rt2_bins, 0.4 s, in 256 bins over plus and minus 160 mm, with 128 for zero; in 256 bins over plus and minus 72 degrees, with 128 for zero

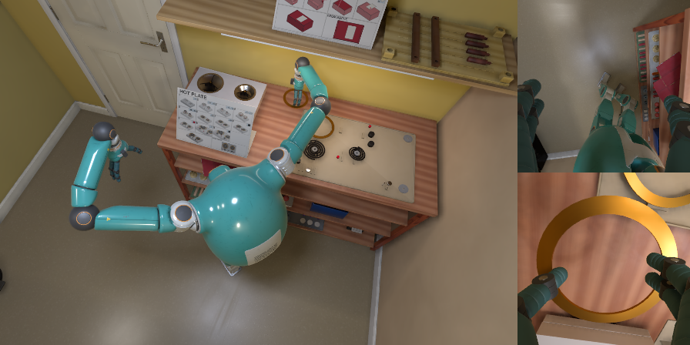R 418 -640 992, -3 1 -100, -83 56 3, 84, tips 0 -48 145, 12 53 147, -12 53 147. L 358 320 1198, 0 0 -100, 47 -88 0, 126, tips 0 75 145, 12 -74 147, -12 -74 147. Base. Camera -434 226 2313, 37 -28 -89, -55 -84 3

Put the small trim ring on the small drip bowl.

0 128 128 128 128 128 128 1 128 128 128 128 128 128 128 128 128 128 128 128 128 128 128 0 128 128 128 128 128 128 128 128 128 136 135 129
